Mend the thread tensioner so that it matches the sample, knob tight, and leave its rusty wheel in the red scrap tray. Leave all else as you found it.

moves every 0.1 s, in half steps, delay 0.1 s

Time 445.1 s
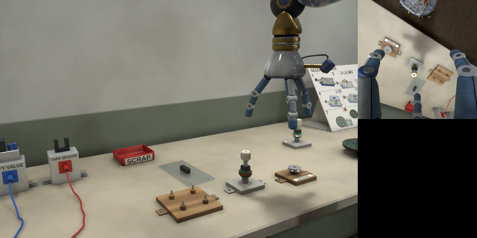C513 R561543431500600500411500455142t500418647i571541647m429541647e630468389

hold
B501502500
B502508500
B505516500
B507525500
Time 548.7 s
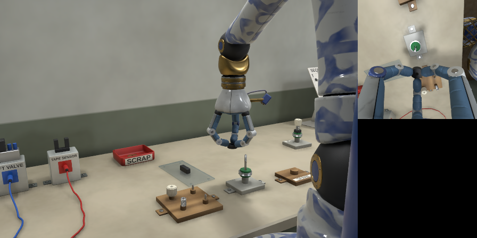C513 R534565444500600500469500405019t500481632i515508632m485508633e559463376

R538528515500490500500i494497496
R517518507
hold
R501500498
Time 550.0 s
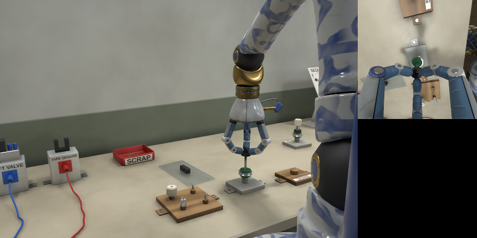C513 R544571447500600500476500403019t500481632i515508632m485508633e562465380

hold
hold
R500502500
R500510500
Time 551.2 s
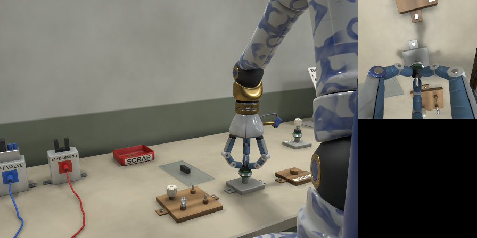C513 R544581447500600500476500403019t500481632i515508632m485508633e562468386

Rt500497500i502501500m498501500
Ri504502500m496502500
Ri503502500m497502500
hold
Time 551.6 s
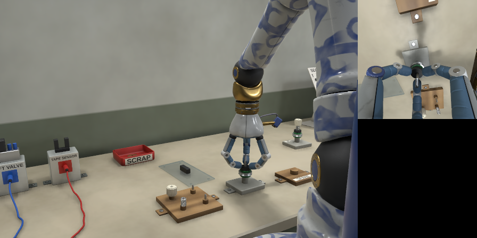C513 R544581447500600500476500403025t500478632i517510632m482510633e562468386

R500498500
R500484500
R500466500
R500456500
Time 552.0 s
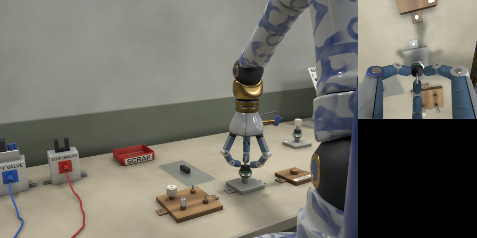C513 R544579447500600500476500403027t500478632i519511633m481511633e562467385

R500454497t500502500i498499500m502499500
R492458494498502499500t500503499i497498498m503498498
R480466483t500502500i498499500m502499500
R455480466500506500500t500502500i498499499m503499499
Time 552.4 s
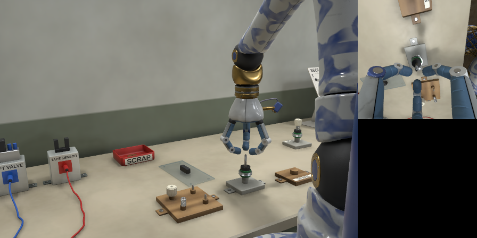C513 R543571447500600500475500403024t500480632i517510632m482510632e561465380

R434492448500512500500t500500501i500500501m500500501
R422502440500514500500
R420510436500514500500
R420516436499514502500
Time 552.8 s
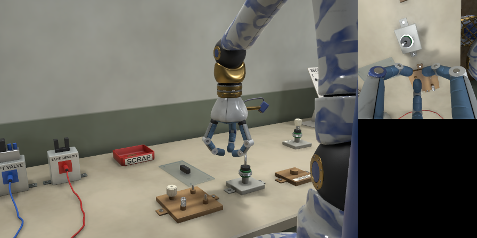C513 R529569436500600500467500405022t500481633i517509632m484509633e557463373

R420520436499516502500
R420526436499516502500
R421530439499514502500
R429538445499512502500
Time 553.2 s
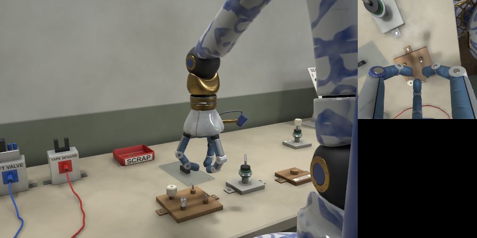C513 R514573424500600500458500409022t500481633i517510633m483509633e553462370

R440546453499510502500
R463546469499506502500
R482540487
R497524498500502500500
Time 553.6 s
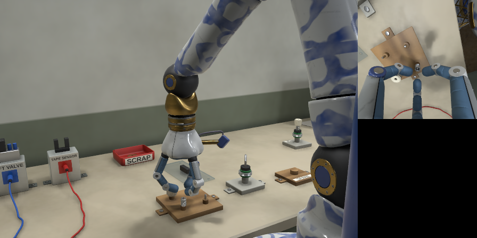C513 R502583414500600500452500412022t500481633i517510633m483509633e548464375

hold
hold
hold
R500510500
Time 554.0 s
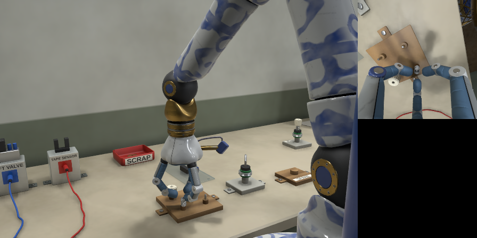C513 R502585414500600500451500413022t500481633i517510633m483509633e547465377

R500520500
R500524500
R500520500
R500512500
